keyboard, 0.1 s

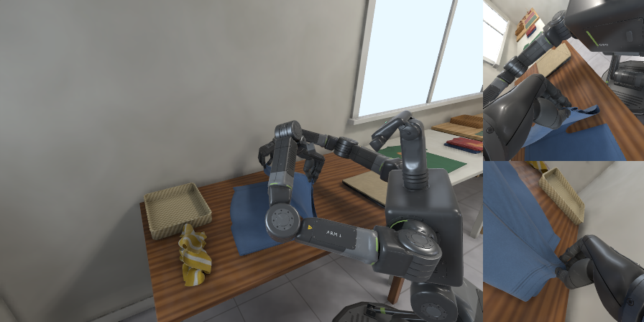R 103 587 1213, -14 98 13, -93 -8 -37, 0, tips 19 39 122, 22 53 126, 3 45 125, -12 47 121, -28 49 109. L 247 456 811, 0 100 -1, -92 0 -38, 0, tips 13 -36 123, 22 -48 125, 3 -47 126, -13 -47 121, -27 -49 110. Base. Camera 701, -2 41 91, 100 5 0

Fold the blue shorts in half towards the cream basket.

B 15 18 0.0
